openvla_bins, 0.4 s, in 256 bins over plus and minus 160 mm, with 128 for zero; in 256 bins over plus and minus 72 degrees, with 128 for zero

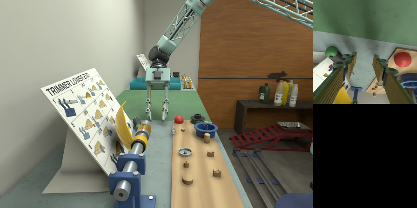R 2 55 909, -3 91 -41, 100 1 -7, 48. Base. Camera 347, -1 -96 -28

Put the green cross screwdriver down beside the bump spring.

72 98 141 144 106 123 69 128 128 128
